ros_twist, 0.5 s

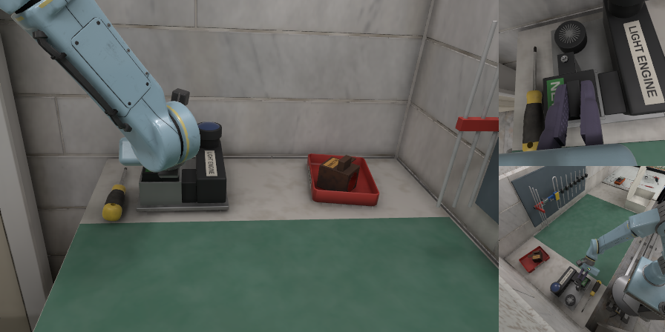R 460 359 93, -1 82 -58, 100 1 0, 13. Base. Camera 503 -332 433, 13 88 -45, 99 -12 5

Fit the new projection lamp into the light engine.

twist: {linear: {x: -0.001, y: -0.001, z: -0.013}, angular: {x: 0.00, y: 0.00, z: 0.00}}
gripper: {position: 0.000}
cmd_vel: {linear: {x: 0.000, y: 0.000}, angular: {z: 0.000}}
